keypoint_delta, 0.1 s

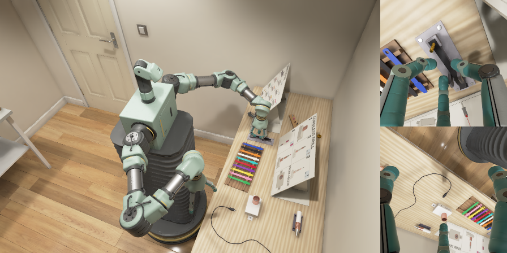R -51 1035 561, 0 100 0, 30 0 95, 142, tips 0 -82 147, 71 41 147, -71 41 147. L 332 1256 1073, 0 100 0, 40 0 91, 27, tips 0 22 146, 18 -11 147, -18 -11 147. Base. Camera 2101, -6 73 68, 100 8 0

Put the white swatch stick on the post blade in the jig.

R500500500500500500500500500 L486466479503501503499501495i499500500m500500500 B500500500
